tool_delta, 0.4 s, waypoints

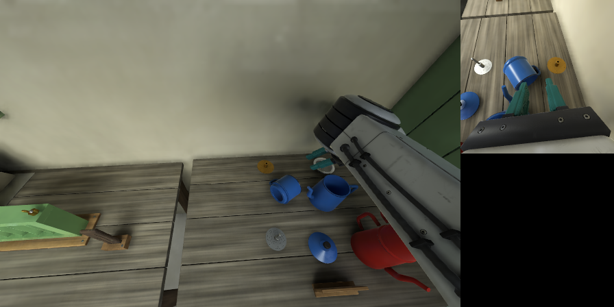R 324 486 364, -70 72 3, -8 -12 99, 36. Base. Head -10 50. Camera 654, 0 77 64, 100 0 0

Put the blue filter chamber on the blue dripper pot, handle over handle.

R477494609527512453500 B500500500
